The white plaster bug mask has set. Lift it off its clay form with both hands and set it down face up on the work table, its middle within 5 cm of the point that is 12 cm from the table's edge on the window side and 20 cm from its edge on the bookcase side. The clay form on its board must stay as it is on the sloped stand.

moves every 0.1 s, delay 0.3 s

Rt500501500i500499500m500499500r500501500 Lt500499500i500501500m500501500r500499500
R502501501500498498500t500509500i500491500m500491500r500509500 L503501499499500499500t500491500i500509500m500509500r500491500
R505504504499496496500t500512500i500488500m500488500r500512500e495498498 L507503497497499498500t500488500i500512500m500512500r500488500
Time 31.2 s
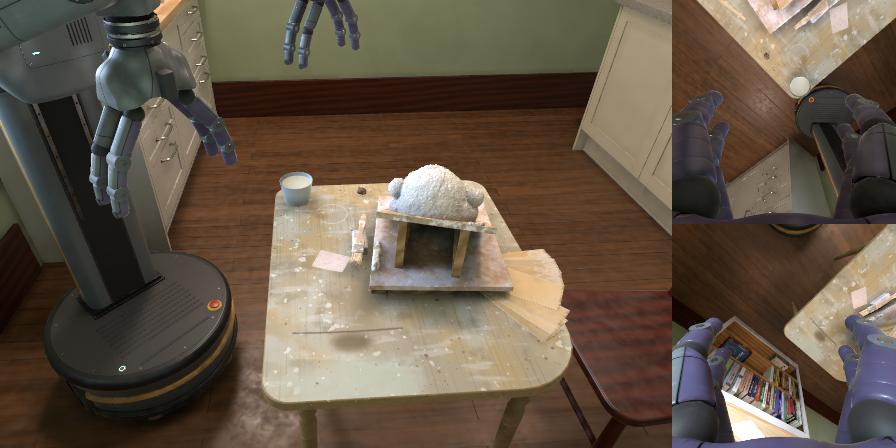C537 R444585390500600500566500575151t522413676i522587676m478587676r478413676e344554380 L495581519500600500434500425151t522588676i522412676m478412676r478588676e447526613

R508507506498494493500t500510500i500489500m500489500r500511500e490496496 L512504495495497497500t500489500i500511500m500511500r500489500
R511510508497492490500t500507499i500490499m500490499r500510499e489500496 L517506494494497497500t500493500i500511500m500511500r500489500
R513512510496490488500t500505500i500490500m500490500r500510500 L519507492493497496500t500495500i500511500m500511500r500489500
R515514510496488487500t500505500i500496500m500496500r500504500 L521508491492496495500t500495500i500504500m500504500r500496500
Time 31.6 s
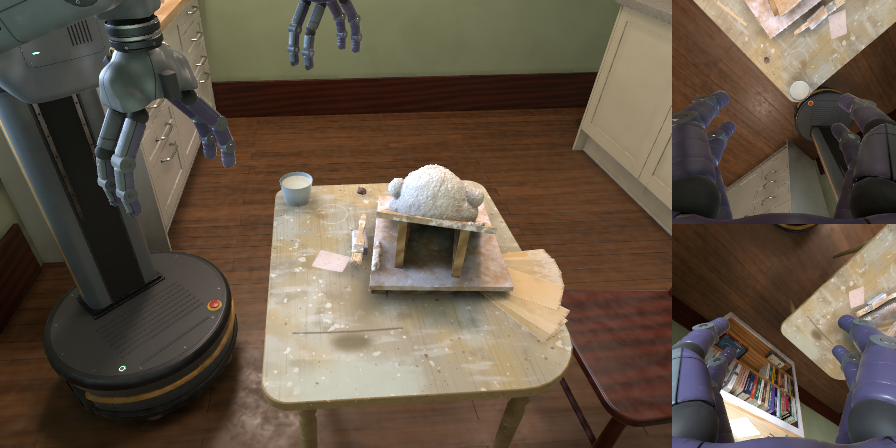C537 R446587391506600499562497579131t522424676i522575676m478575676r478425676e342553379 L499582517503600496435499424132t522575676i522424676m478424676r478576676e447527613

R515514510497488486500t500507500i500496500m500496500r500504500 L521508490492496495500t500494500i500504500m500504500r500496500
R515514510497488486500t500500501i500494500m500494500r500506500 L520508490492496496500t500502500i500505500m500505500r500495500
R515514510496488486500t500508501i500479500m500479500r500521500 L520508490492496496500t500493501i500520500m500520500r500480500
R516514510496488486500t500501500i500499500m500499500r500501500 L521508490492496496500t500497500i500501500m500501500r500499500
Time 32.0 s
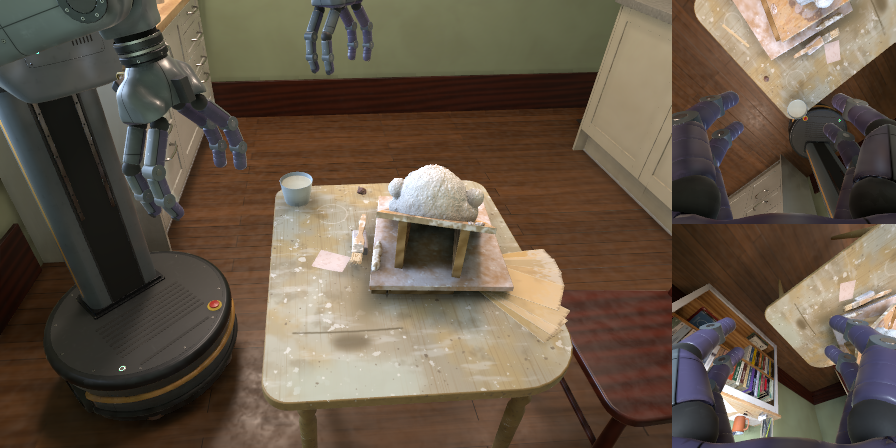C537 R453593395526597496546492588115t522432676i522567676m478567676r478433676e336557378 L508586513509598485439494421116t522568676i522433676m478433676r478567676e448529614

R515514510497489485500t500511499i500491500m500491500r500509500 L521507489492497496500t500490500i500508500m500508500r500492500
R515515510497489485500t500499499i500510500m500510500r500490500 L521508489492497496500t500500499i500491499m500491499r500509499
R515515509497489485500 L520508488492496496500
R514515509497489485500 L520508488493496497500i500492500m500492500r500508500
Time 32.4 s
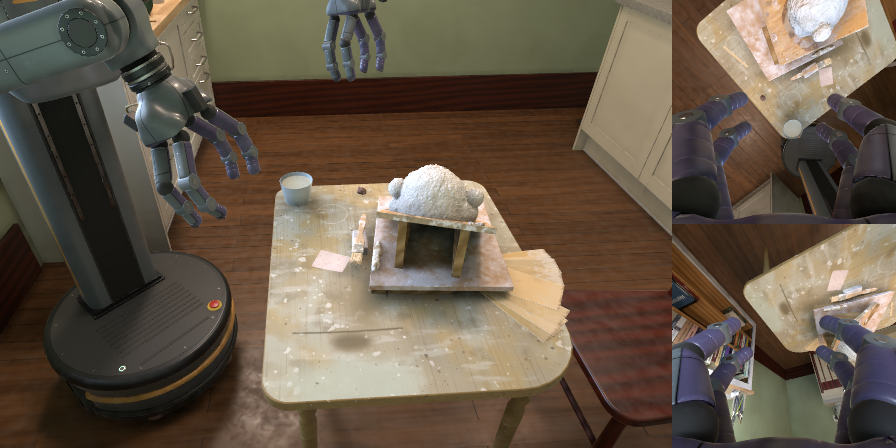C537 R461599400546589497527489596100t522438676i522557676m478557676r478443676e330563377 L517589508515595474443487419101t522563677i522442676m478442676r478558676e449532613

R514515510496489485500m500503499 L520508488493496497500
R515516509496489485500 L520508488493497497500t500501500i500499500m500499500r500501500
R515516510497489484500 L520508488494497497500
R514516510497489484500 L519508487494496498500
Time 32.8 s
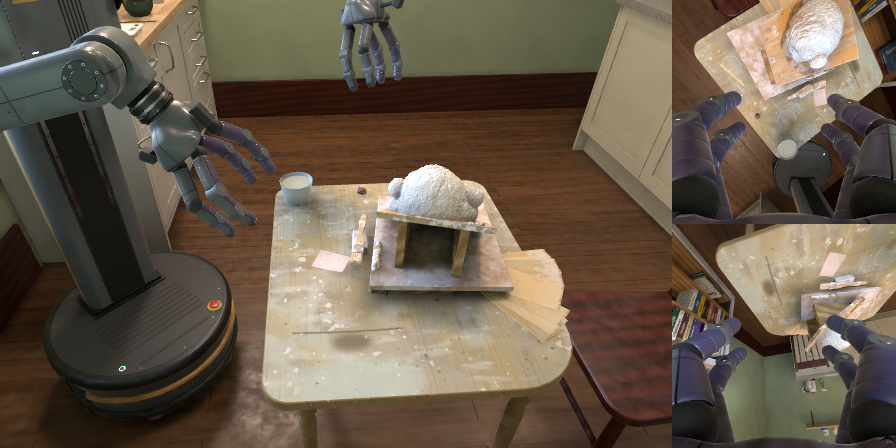C537 R469605405565576501508491599109t522436676i522564676m478564676r478436676e324570378 L527593503521591465448480417109t522564676i522435676m478435676r478565676e451539612

R514516509497489484500 L519507486494496498500
R515516510498490484500 L520507486494497498500
R515517511498490484500 L519508486494497498500
R514517511497491484500 L519508486494496498500
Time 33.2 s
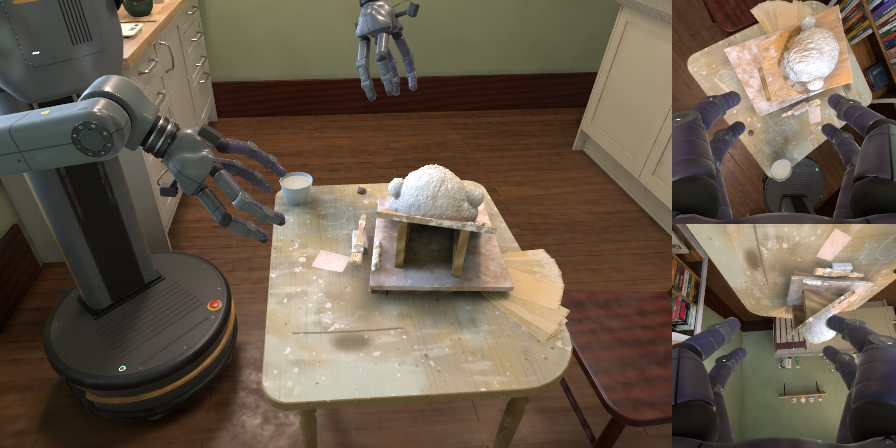C537 R476611410579560511489496599109t522436676i522564676m478564676r478436676e320578380 L536596497526587458451474417110t522565676i522436676m478436676r478564676e455549608

R513515510498492485500 L519508486494496499500
R512514510498493487500 L518507486495497499500
R512513510498495488500 L518507485495497499500
R511512512498497488500 L518507485495496499500
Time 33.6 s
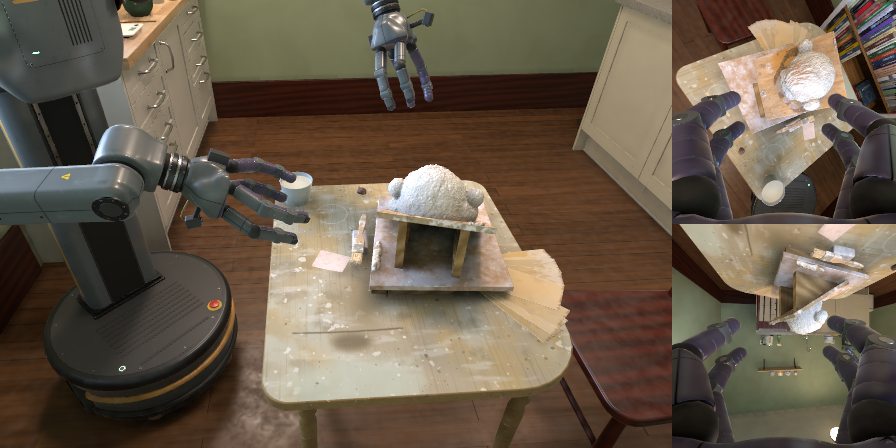C537 R483617415589541521475504597109t522436676i522564676m478564676r478436676e319588385 L545600490529583452455467417110t522565676i522436676m478436676r478564676e458560603

R511512513498498488500 L518508485495496499500
R512512516497499488500 L518507485496497500500
R513512519497501489500 L518507485496496500500
R513512521497504491500 L518507485496496500500
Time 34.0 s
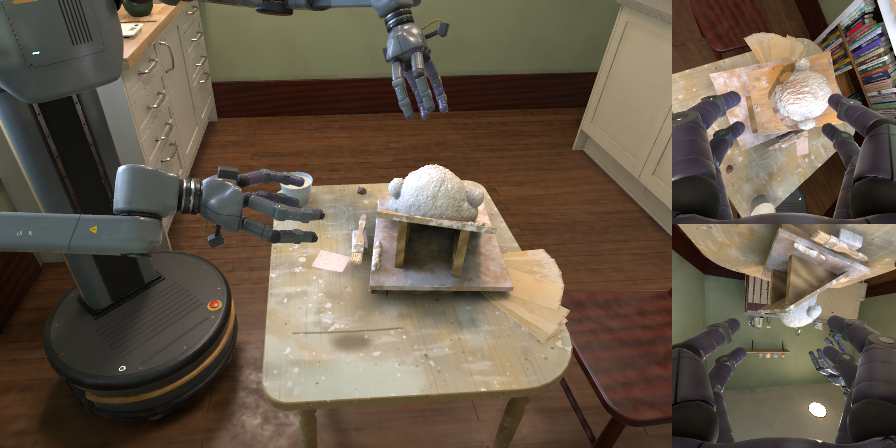C537 R488622420593527526470512595109t522436676i522564676m478564676r478436676e321603395 L553603483532579447459461417110t522565676i522436676m478436676r478564676e461569595

R513511523496506493500 L517507485496496500500
R513508525495508494500 L517506484496496500500
R512505526495508496500 L516506484497497500500
R510503523496507497500 L514506486498497501500
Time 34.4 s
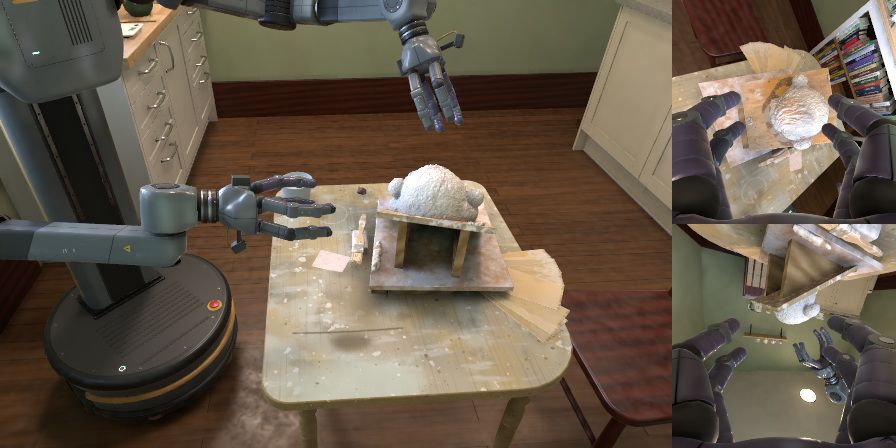C537 R494627429597515521476522595109t522436676i522564676m478564676r478436676e324617411 L561606476534576444464456418110t522565676i522436676m478436676r478564676e464575586

R509503518496507498500 L514506486498497501500
R512506525494510499500 L514506485497497501500
R516507532492514500500 L515506484497496501500
R519508538490515502500e540503524 L517506483498496501500
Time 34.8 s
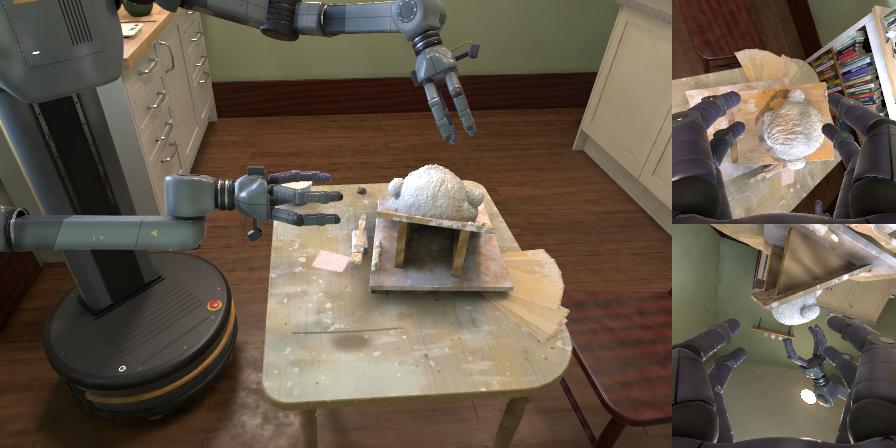C537 R499628439599511509488530595109t522436676i522564676m478564676r478436676e331612406 L568609470535574443468452418110t522565676i522436676m478436676r478564676e467578576

R521507540489515503500e541507535 L517506482498496501500
R521505539490515502500e540509544 L515506482498496501500
R519505537491514502500 L513505484499496501500
R514503529493511503500 L510503488499497501500
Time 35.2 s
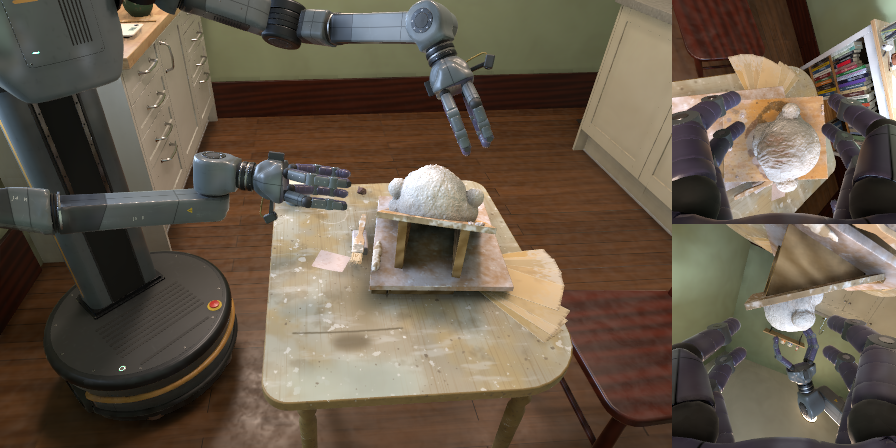C537 R507631454598511486507543590109t522435676i522564676m478564676r478436676e348611415 L576612462536573442474448419110t522565676i522436676m478436676r478564676e469580565

R509501519495507502500 L507502491499498501500
R505500509 L504501495
R501500503500501500500
hold
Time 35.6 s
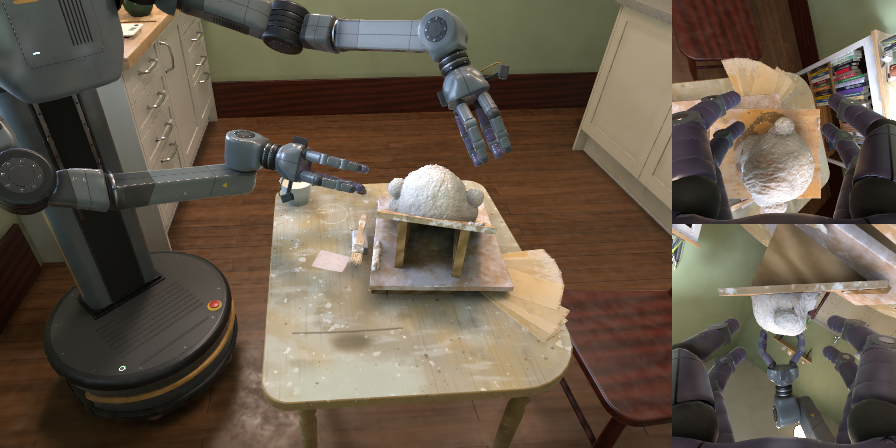C537 R513633466594511469520554582109t522435676i522564676m478564676r478436676e360614432 L581614456536573442479446419110t522565676i522436676m478436676r478564676e471579556

hold
hold
hold
R507500497t500511500i500493499m500491500r500507499 L497508496t500491500i500508500m500508500r500492500
